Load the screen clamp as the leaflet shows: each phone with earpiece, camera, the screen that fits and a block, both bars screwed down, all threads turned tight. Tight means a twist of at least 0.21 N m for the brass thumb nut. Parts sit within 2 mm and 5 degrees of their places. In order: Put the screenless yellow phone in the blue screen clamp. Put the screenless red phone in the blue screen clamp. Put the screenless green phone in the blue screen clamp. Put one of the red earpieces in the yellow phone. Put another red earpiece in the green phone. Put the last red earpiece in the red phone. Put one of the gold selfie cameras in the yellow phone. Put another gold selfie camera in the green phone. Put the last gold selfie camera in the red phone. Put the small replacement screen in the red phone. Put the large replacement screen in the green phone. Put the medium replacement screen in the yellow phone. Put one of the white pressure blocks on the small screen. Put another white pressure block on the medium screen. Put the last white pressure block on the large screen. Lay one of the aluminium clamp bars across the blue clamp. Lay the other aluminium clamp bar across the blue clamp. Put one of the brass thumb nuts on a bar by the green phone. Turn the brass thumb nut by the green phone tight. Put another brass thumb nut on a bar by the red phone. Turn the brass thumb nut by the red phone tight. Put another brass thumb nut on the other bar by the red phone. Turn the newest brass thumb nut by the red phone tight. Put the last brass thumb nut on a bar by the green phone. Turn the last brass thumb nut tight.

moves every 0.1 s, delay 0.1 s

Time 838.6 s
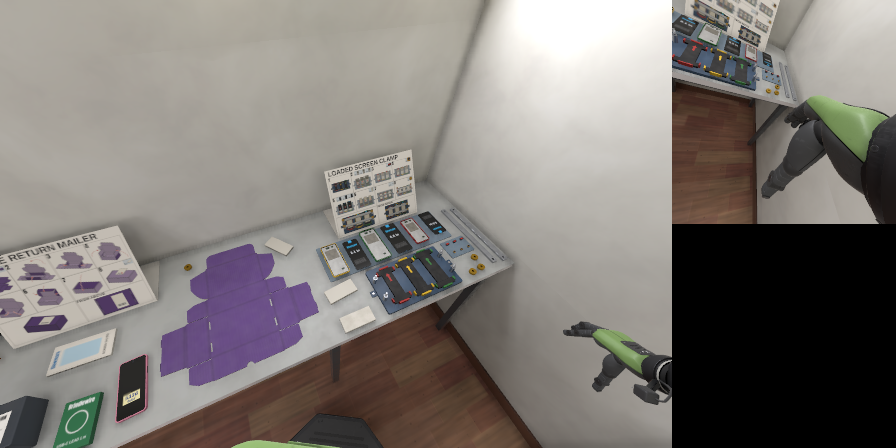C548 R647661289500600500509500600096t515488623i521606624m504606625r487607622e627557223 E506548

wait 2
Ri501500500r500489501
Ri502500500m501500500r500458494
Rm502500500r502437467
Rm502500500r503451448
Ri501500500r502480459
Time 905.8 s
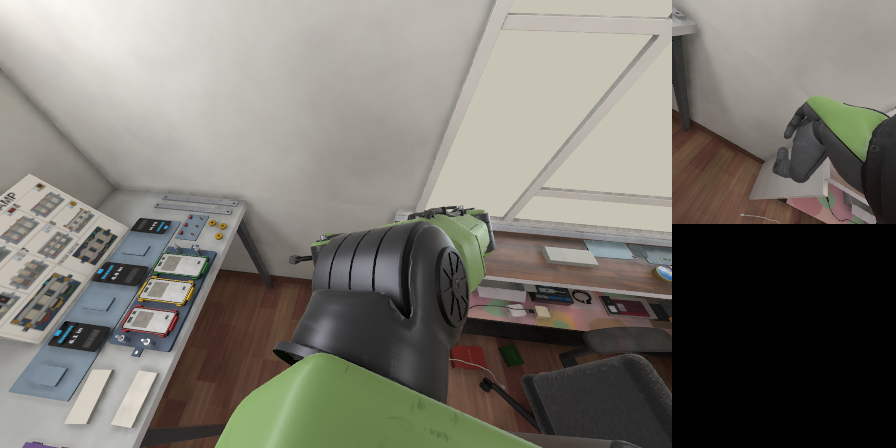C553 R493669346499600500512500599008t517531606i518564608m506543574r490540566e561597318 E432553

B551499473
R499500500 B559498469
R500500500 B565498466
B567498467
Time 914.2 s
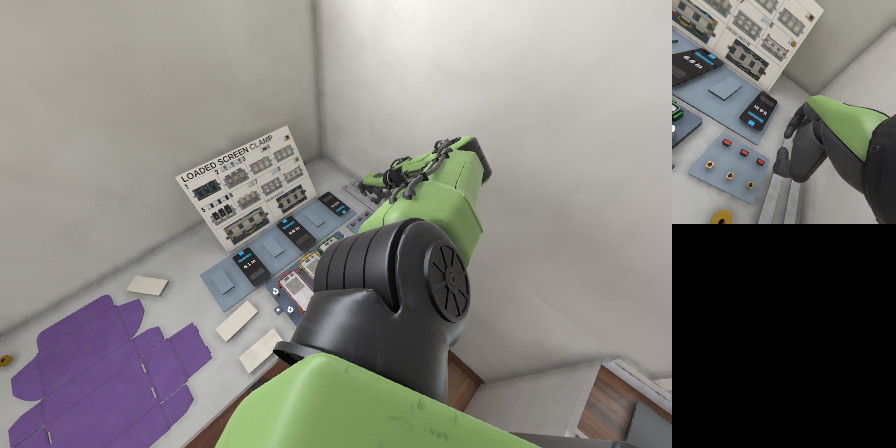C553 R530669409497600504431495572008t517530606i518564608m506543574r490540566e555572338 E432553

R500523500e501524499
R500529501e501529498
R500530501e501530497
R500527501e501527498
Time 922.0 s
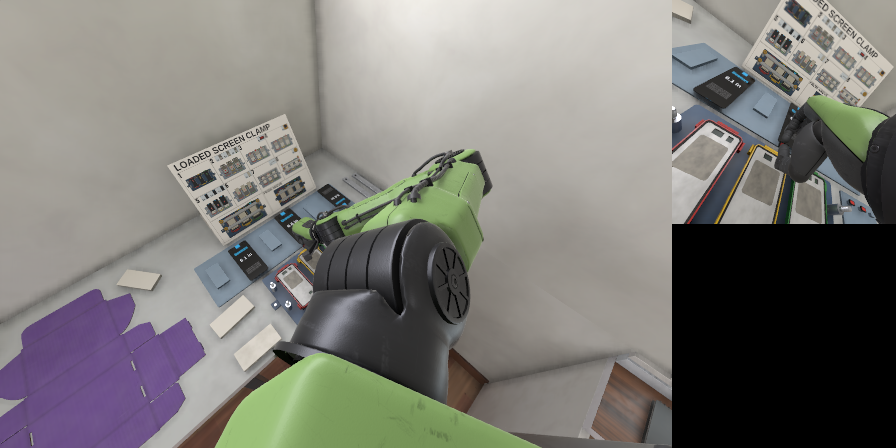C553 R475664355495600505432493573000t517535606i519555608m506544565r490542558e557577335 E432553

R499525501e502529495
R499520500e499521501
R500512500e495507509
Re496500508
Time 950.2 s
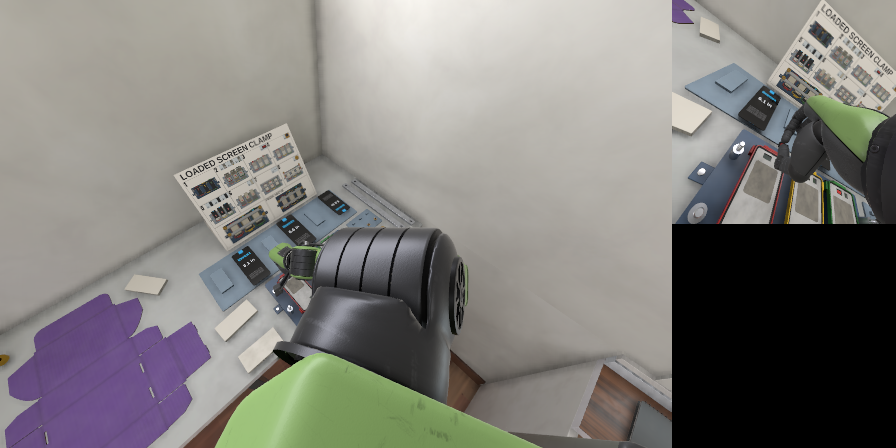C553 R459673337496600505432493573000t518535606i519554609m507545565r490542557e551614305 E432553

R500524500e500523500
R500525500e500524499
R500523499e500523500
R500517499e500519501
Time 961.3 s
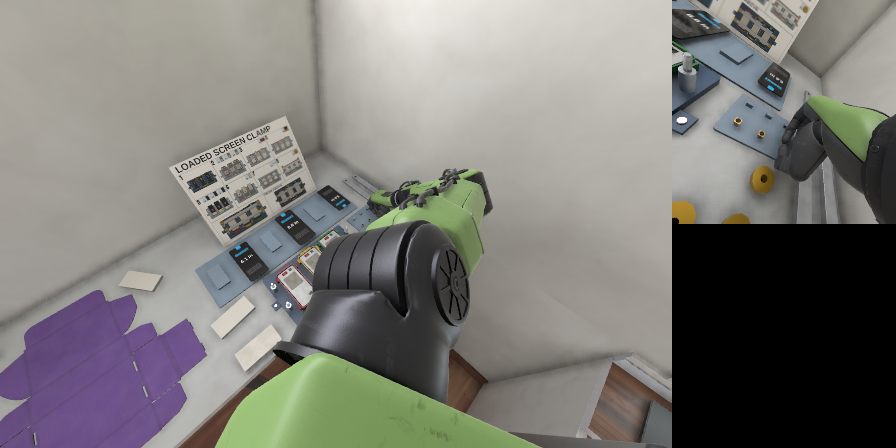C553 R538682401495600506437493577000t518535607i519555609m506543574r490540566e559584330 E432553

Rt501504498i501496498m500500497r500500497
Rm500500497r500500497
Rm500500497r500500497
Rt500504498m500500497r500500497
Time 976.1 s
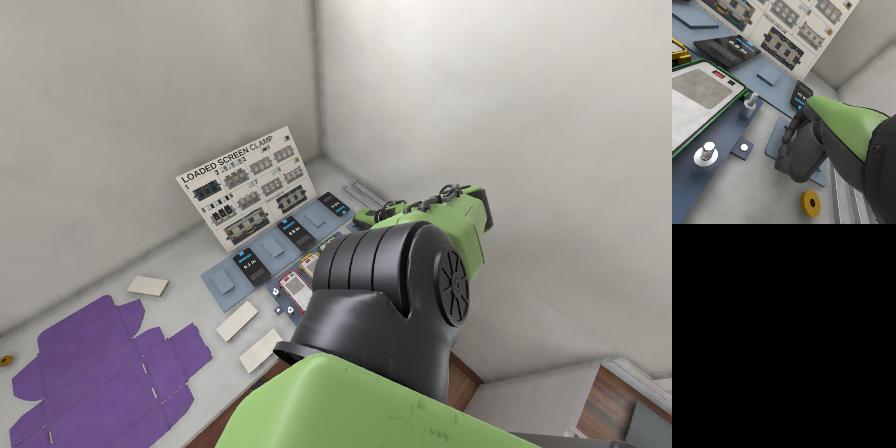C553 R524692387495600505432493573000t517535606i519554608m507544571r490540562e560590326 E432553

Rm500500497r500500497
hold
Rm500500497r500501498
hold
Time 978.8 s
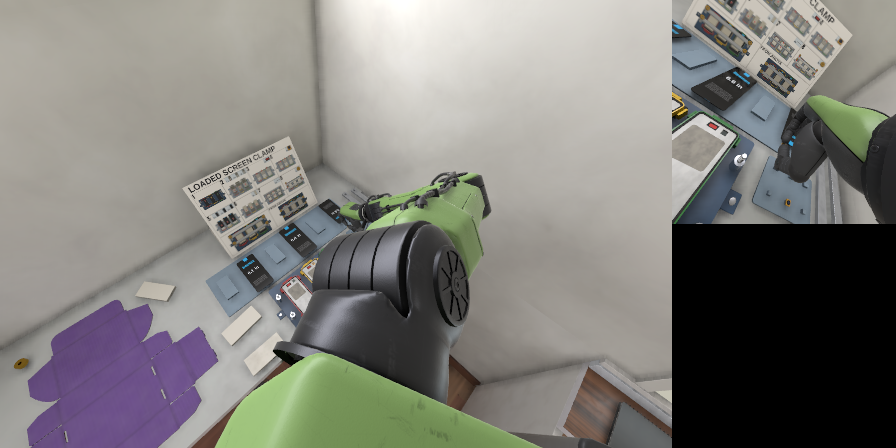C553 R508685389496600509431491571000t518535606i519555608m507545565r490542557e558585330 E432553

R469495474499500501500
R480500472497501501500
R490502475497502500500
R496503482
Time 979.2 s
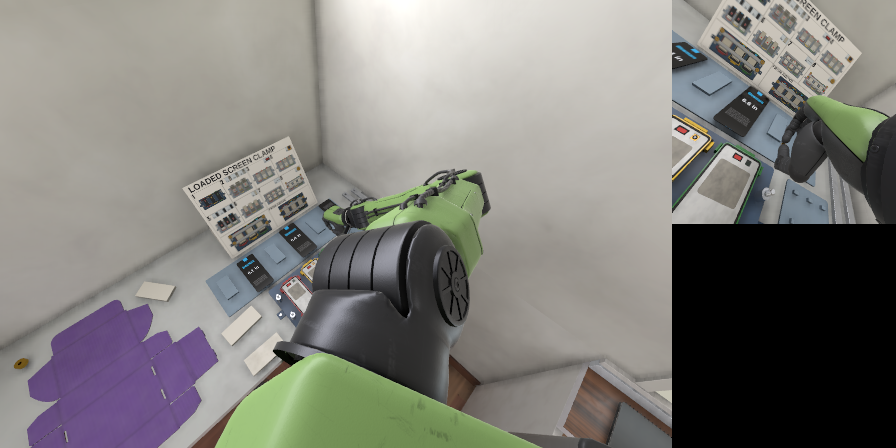C553 R496682380495600508431491572000t518535606i519555608m507545565r490542557e558585330 E432553

R499502488
R500501494499500500500
hold
hold
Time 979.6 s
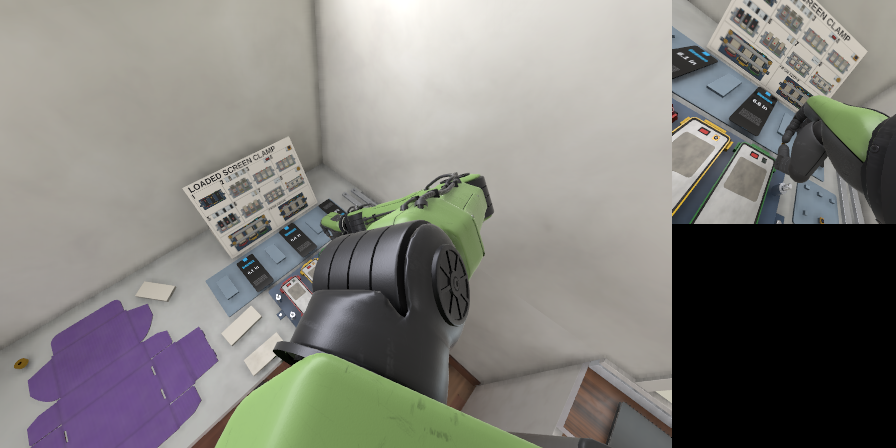C553 R495683375495600505432493573000t518535606i519555608m507545565r490542557e559585329 E432553

hold
hold
R500502500
R500508500e500509500
R500517500e500517500
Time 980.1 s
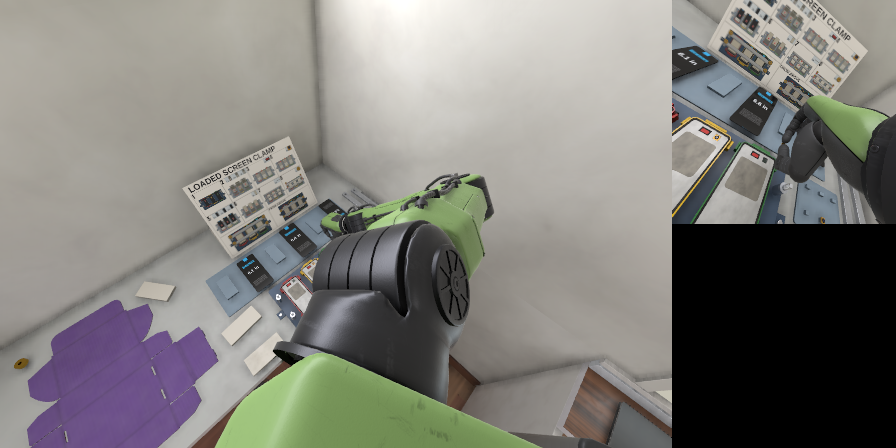C553 R495683375495600505432493573000t518535606i519555608m507545565r490542557e559585329 E432553

R500524500e500525499
R499527500e500529496
R499527500e500529496
R499523500e500524500
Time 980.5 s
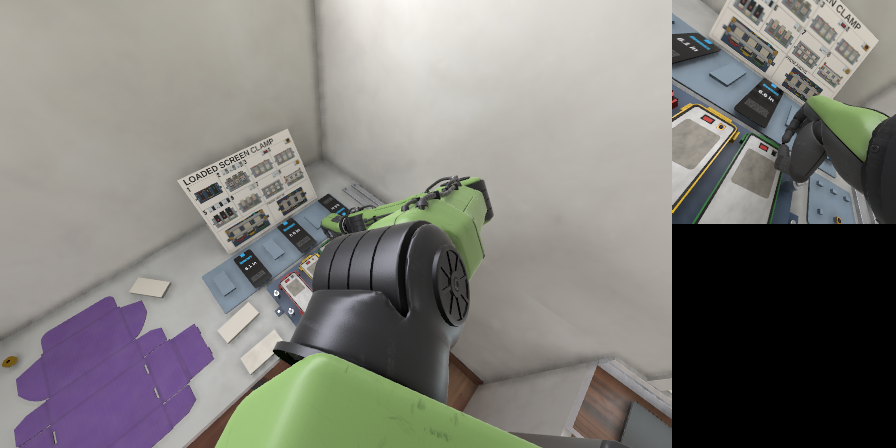C553 R495684375495600506432492573000t518535606i519555608m507545565r490542557e559585328 E432553

R500516500e500514505
hold
hold
Rt500505497i501496499
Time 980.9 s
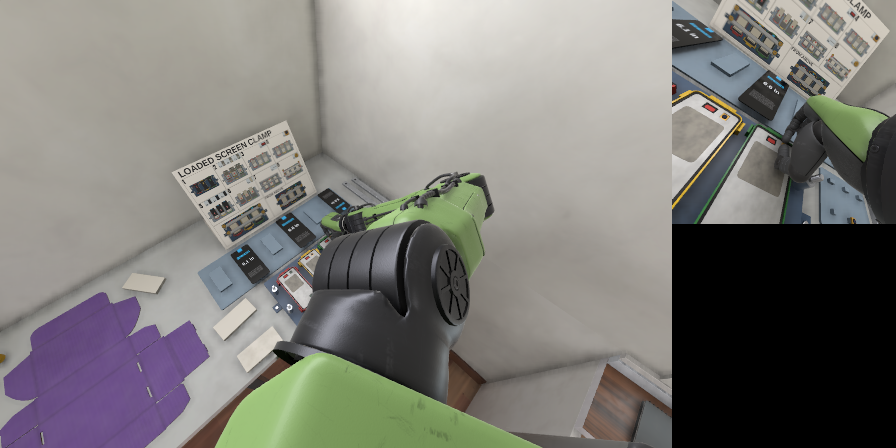C553 R495683375495600505432493573000t518535606i519555608m507545565r490542557e559585329 E432553

R500500499
hold
hold
hold
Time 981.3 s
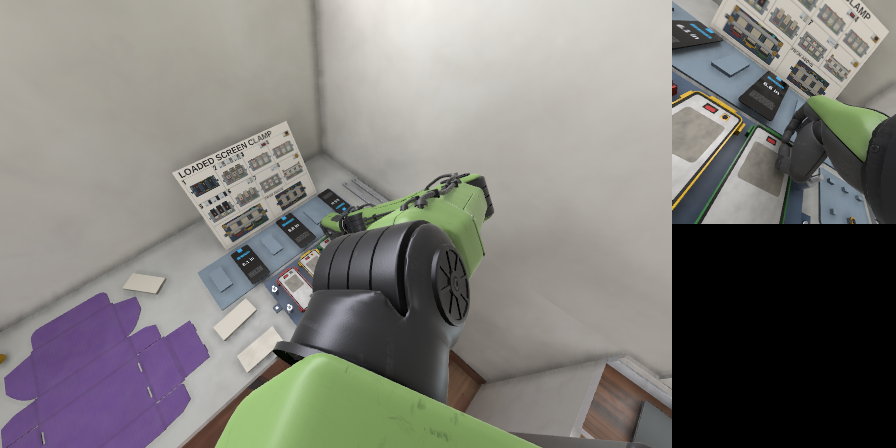C553 R495683375495600505432493573000t517535606i519555609m507545565r490542557e559585329 E432553

hold
hold
hold
R501500499
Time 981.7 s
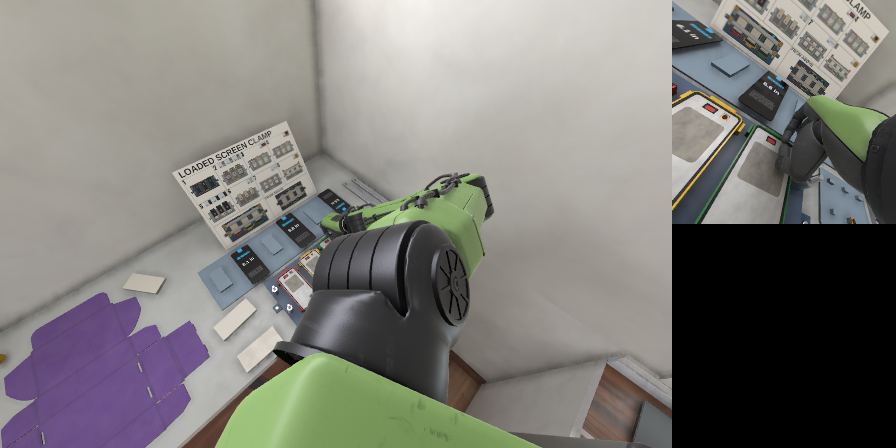C553 R495683375495600505432493573000t517535606i519555609m507545565r490542557e559585329 E432553

hold
hold
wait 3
Rt500502499i500498498
Rt500499500i500499500
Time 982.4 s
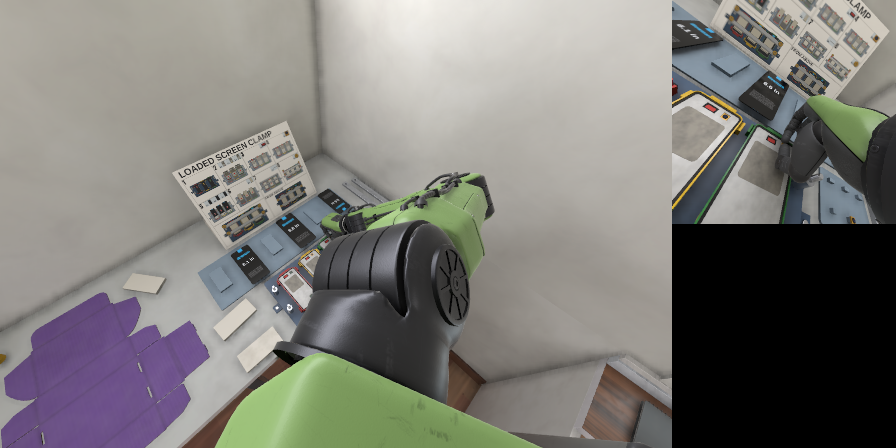C553 R495683375495600505432493573000t517536606i519555609m507545565r490542557e559585329 E432553

Rt500498500i500502500
Rt500497501i500503500
Rt500498500
Rt500501500i500502500
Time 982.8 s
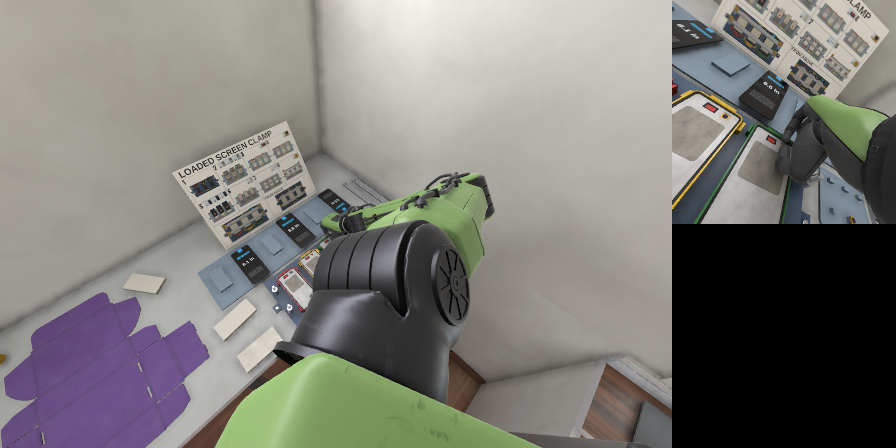C553 R495683375495600505432493573002t517534606i519556609m507545565r490542557e559585329 E432553

hold
hold
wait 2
R500497500
R500491500e500491501
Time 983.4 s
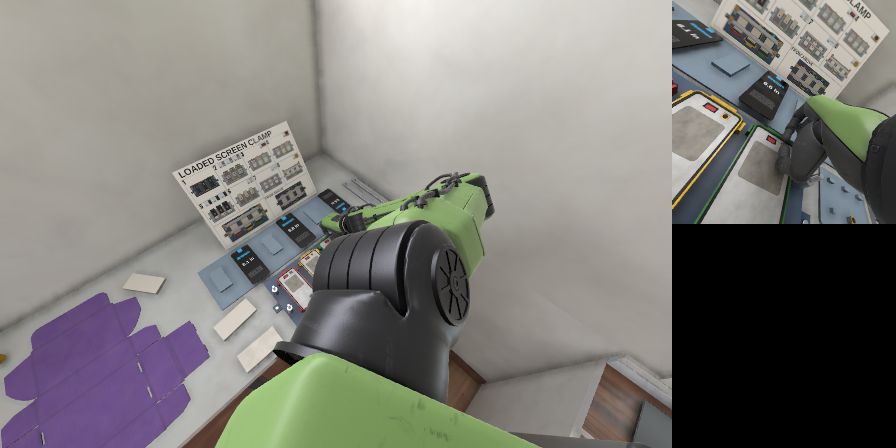C553 R495683375495600505432493573002t517535606i519558609m507545565r490542557e559585329 E432553

R500482500i499502500m500499503r500499503e500483500
R501476499i499502499m500499506r500499505e500476500
R501475499m500500506r500499506e500475500
R500479499i500500499m500500505r500499505e500479499
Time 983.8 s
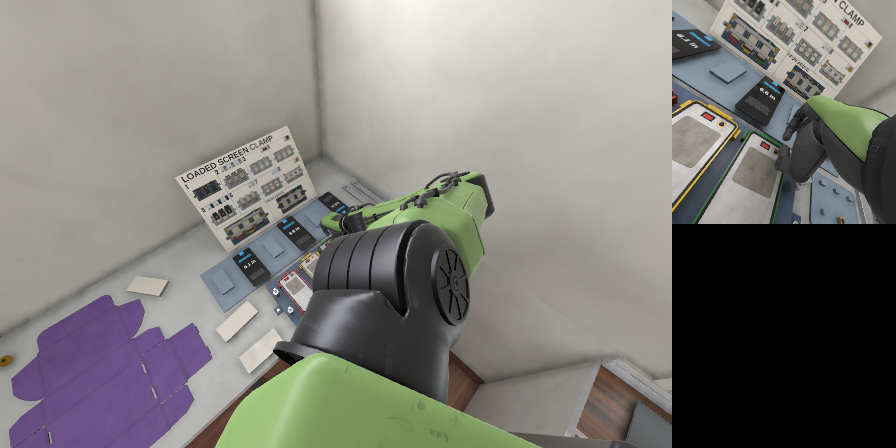C553 R495683375495600505432493573002t517535606i518560609m507544568r490541560e559585329 E432553

R500487500e500487499
R500495500r500500502
Rm499500502
hold
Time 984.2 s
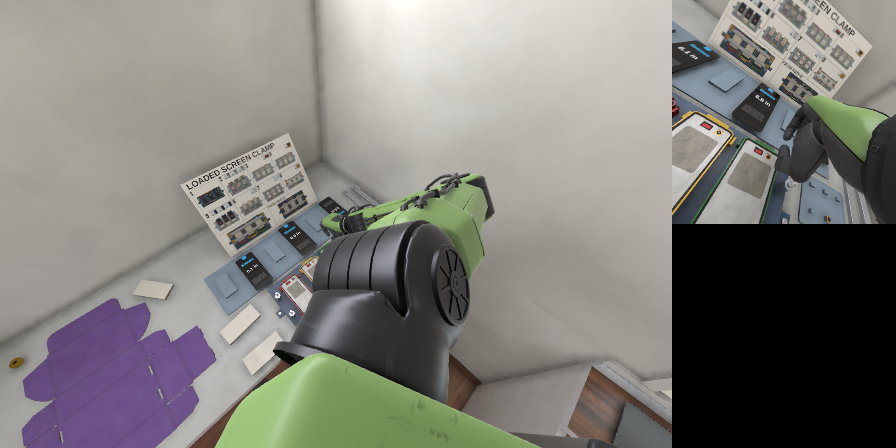C553 R495683375495600505432493573002t517534606i518560608m507544573r490540565e560585329 E432553

Rm500500501
hold
R499498505t500495501i499504500
R498494516502498502500
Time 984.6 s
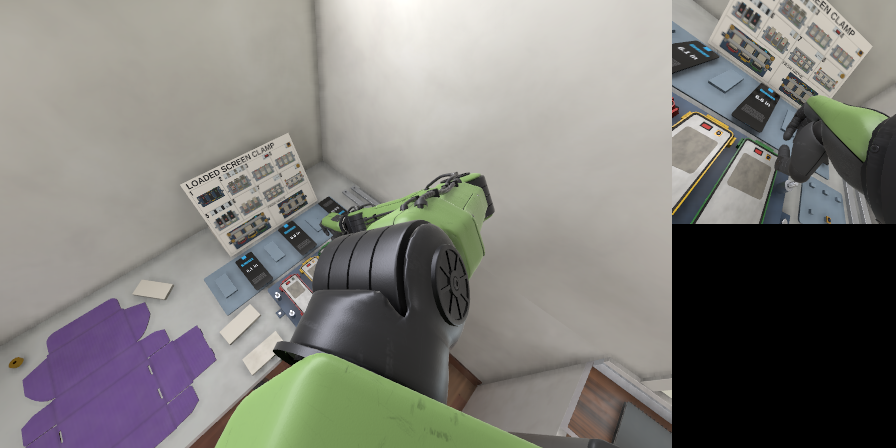C553 R495683375495600505432493573003t517534606i518560608m506544574r490541566e559585329 E432553

R503492527502496502500
R517494535503496501500i500501500
R532499535502497499500
R543505526
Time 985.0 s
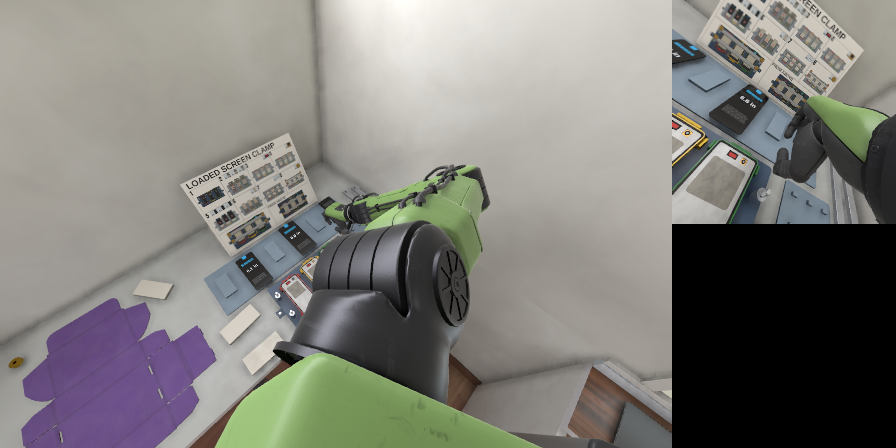C553 R499681386493599508429490569009t517530607i518564608m506544574r490541566e558583332 E432553

R550509516499500498500
R553511508498501499500
R549509505498501500500
R540506503498501500500
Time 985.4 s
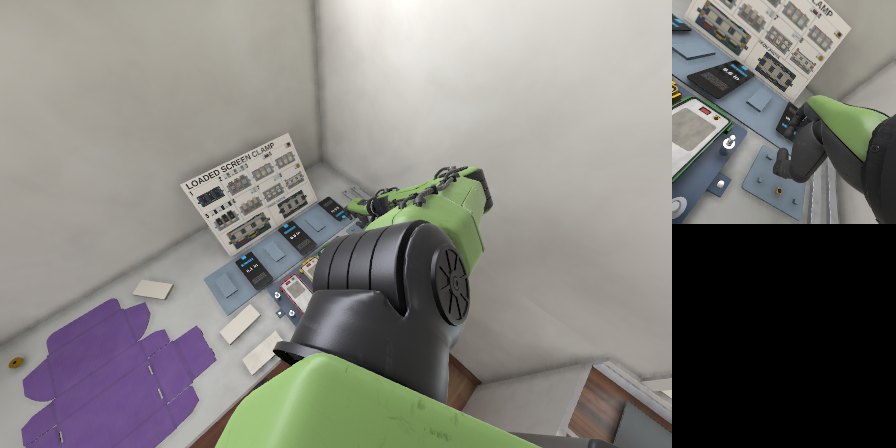C553 R519684393495600506428492569009t517530607i518564608m506544574r490541566e558583331 E432553

R529503503499501499500
R519502502
R510501501500501499500
R504500500
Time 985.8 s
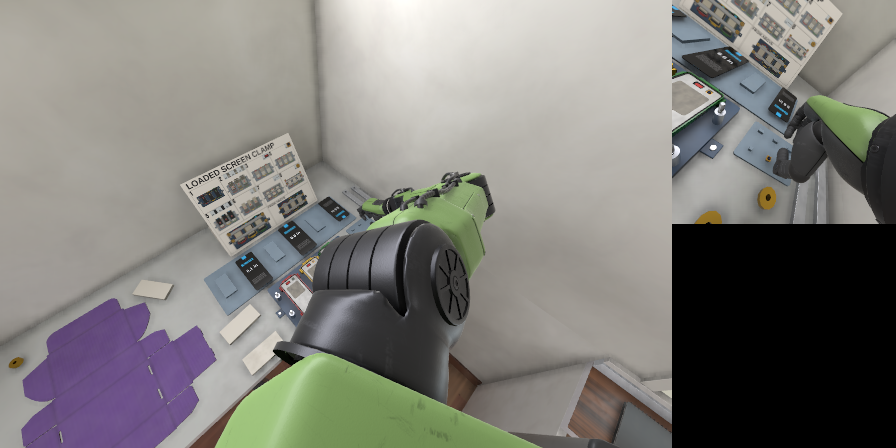C553 R530685394495600505429493570009t517530607i518564608m506544574r490541566e560585329 E432553

hold
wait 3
R499499500500500501500
hold
hold
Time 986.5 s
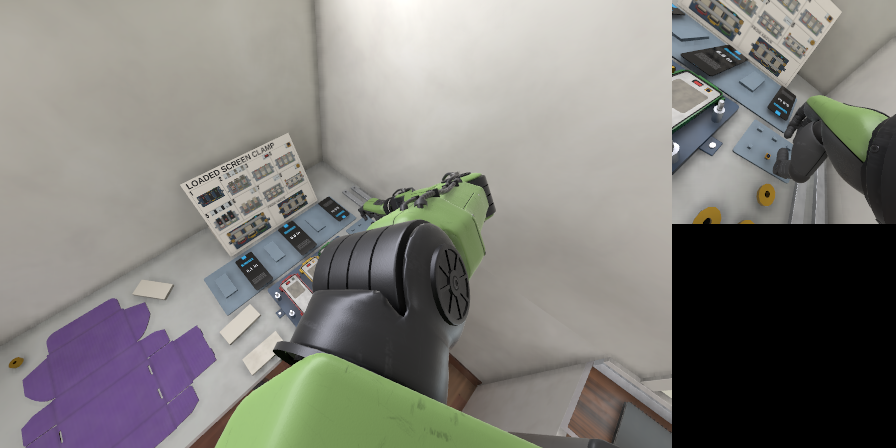C553 R531685394495600505429493571009t517530607i518564608m506544574r490541566e560585329 E432553

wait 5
R500500500
R500505500e500505500
R500513500e500513500
R499521500e500522499
R499525501e499526499
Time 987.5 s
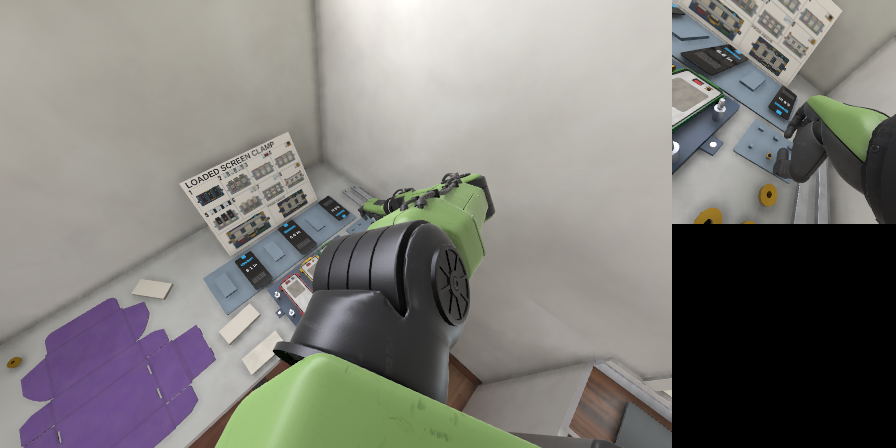C553 R531685394495600505430493571009t517530607i518564608m506544574r490541566e560585329 E432553

R500526501e499526499
R500521501e500521501
R500513500e500513502
hold
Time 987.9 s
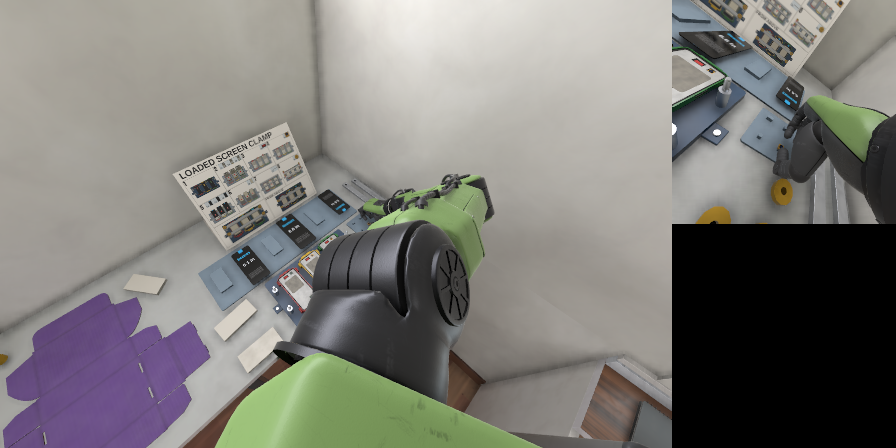C553 R531686394495600505430493571009t517530607i518564608m506544574r490541566e560585329 E432553

hold
hold
hold
hold
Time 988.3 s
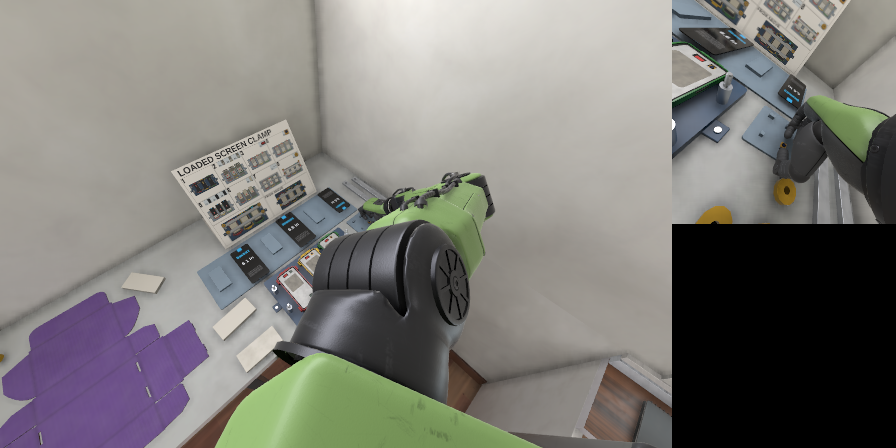C553 R531685394495600505430493571009t517530607i518564608m506544574r490541566e560585329 E432553

Rt501505500i501495500
hold
Ri500495500
Ri500495500
Rt499501500i500495500
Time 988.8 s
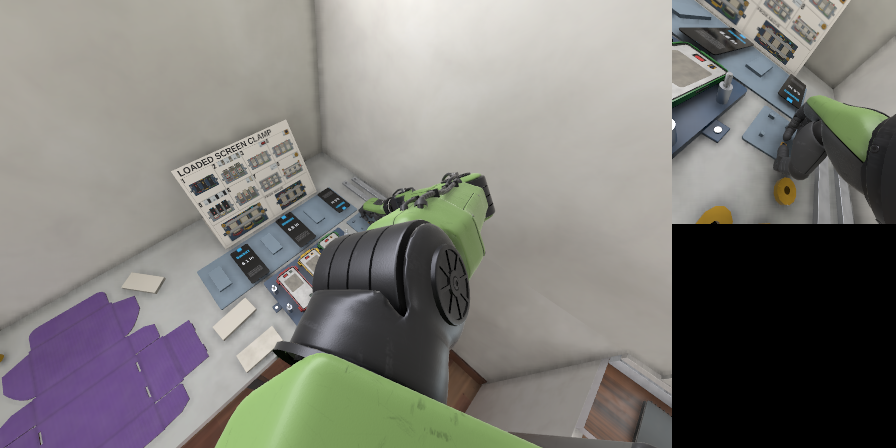C553 R531685394495600505430493571002t518534607i518559608m506544574r490541566e560585329 E432553

Rt500502500i501495500
Rt500503500i501495500
Rt500500499i500499499
Rt500502497i500497497m500500498r500500499
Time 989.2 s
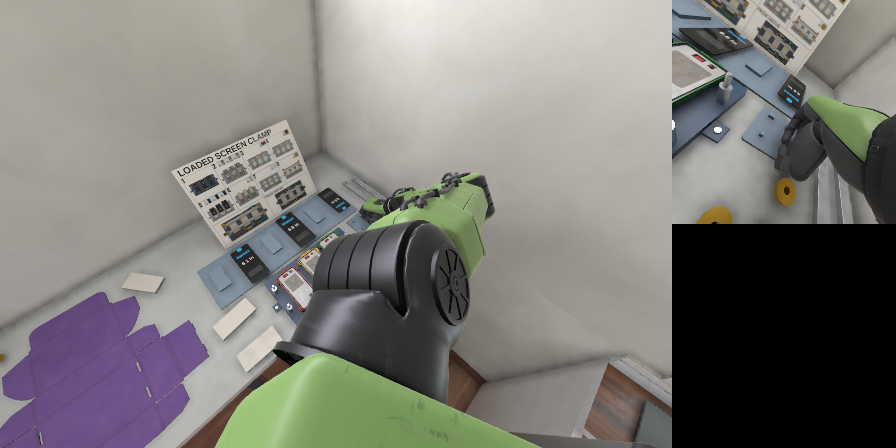C553 R531685394495600505430493571000t518535608i519555609m506544574r490541566e560585329 E432553

Rt501503497i501496497m500500497r500500497
Rt501505498m500500497
Rm500500497r500500497
Rm500500497r500500497
